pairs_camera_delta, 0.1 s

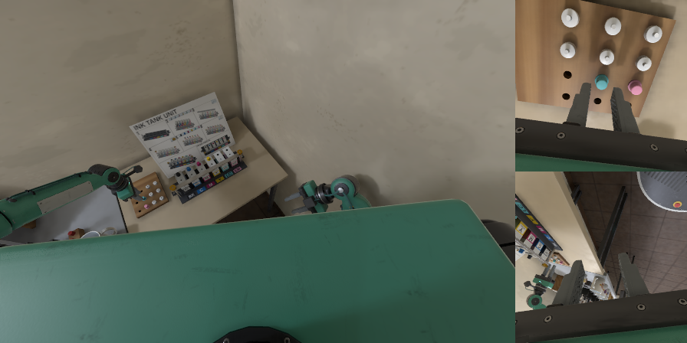R 131 129 664, -67 39 63, 48 87 -2, 44. L -564 114 814, 1 49 87, 56 72 -41, 26. Base. Head -6 61. Camera 826, 0 -49 -87

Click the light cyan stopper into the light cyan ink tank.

R: position x=+0 y=+0 z=+0 | L: position x=+1 y=+5 z=+11 rotation rx=-0.3 ry=-0.2 rz=+0.1 | base forward=+0 left=+0 turn_left=+0.0 | head pan=+0.1 tilt=+0.0
